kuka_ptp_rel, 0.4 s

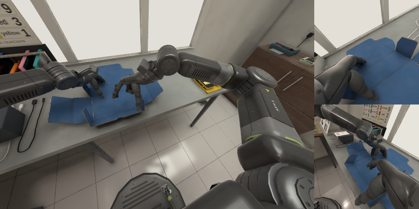R joints 99 51 -78 116 93 -55 38, 464 -58 109, -28 36 -89, 81 59 -2, 96, tips 15 -12 123, 24 106 124, 6 106 125, -10 40 66, -21 39 60. L joints 108 26 -107 80 71 -37 64, 677 37 17, 1 -31 -95, -99 16 -6, 96, tips 15 13 123, 21 -106 124, 4 -108 125, -12 -106 121, -28 -105 102. Torso joints 140. Base. Head -24 40. Camera 184 -35 445, 53 -31 -79, -40 -91 9

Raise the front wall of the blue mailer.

R: PTP_REL {A1 -15.78, A2 -2.31, A3 -1.32, A4 10.03, A5 -50.20, A6 4.35, A7 33.88}
L: PTP_REL {A1 -0.12, A2 -0.09, A3 -0.03, A4 -0.15, A5 0.01, A6 0.05, A7 -0.05}
L: GRIP(89.5)
L: SET_middle({middle_x 0.0, middle_y 0.9, middle_z -0.1})
